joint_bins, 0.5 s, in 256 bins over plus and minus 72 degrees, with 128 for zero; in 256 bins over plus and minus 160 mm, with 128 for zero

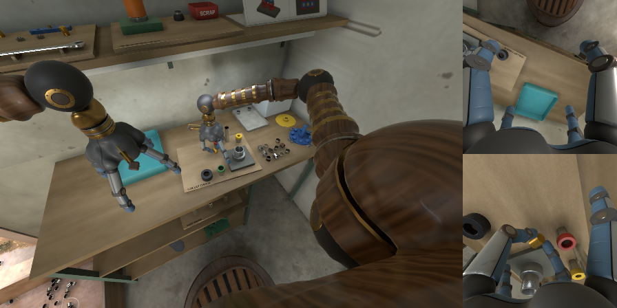R joints 43 89 -108 97 -93 74 -48, 691 -233 61, -4 -2 -100, 21 -98 2, 21, tips 0 -20 178, 124 0 173, 0 20 178, -126 0 173. L joints 43 103 -79 131 -74 86 -116, 483 80 327, 2 -6 -100, -91 42 -4, 195, tips 0 110 179, 110 0 179, 0 -110 179, -110 0 179. Torso joints 367. Camera 106 -36 756, 56 -29 -77, -46 -89 0

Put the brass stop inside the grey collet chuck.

138 128 128 129 127 124 148 7 128 128 128 126 128 129 128 128 128 129 128 129 128 128 128 128 128 128 128 255 128 128 128 128 128 128 128 128 128 128 128 128 128
